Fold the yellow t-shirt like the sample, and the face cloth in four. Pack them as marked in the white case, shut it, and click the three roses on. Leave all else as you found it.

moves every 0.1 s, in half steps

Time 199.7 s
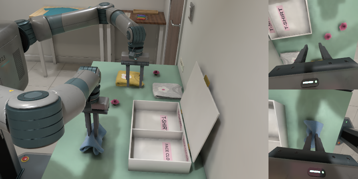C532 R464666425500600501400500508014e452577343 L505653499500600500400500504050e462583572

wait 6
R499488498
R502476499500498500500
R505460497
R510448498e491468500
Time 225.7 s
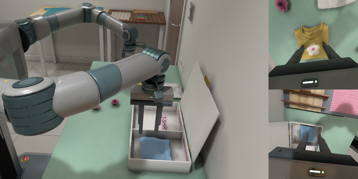C532 R517638400500600500400500504041e451571345 L498674559500600500500500400084e430593609

L499520498
L497524499
L497524499
L497518499
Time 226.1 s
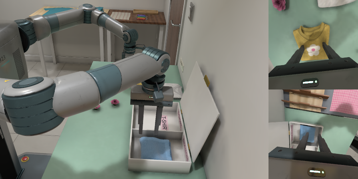C532 R517638400500600500400500504041e451571345 L498677559500600500500500400084e431594609

hold
L497504499
L498502501500500500490
L498502501500500500490
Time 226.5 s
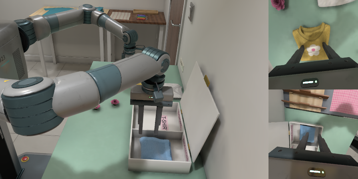C532 R517638400500600500400500504041e451571345 L498678559500600500500500400084e431595609

L498502501500500500490
L497504499500500500504
L497504499500500500496
L497504499500500500490
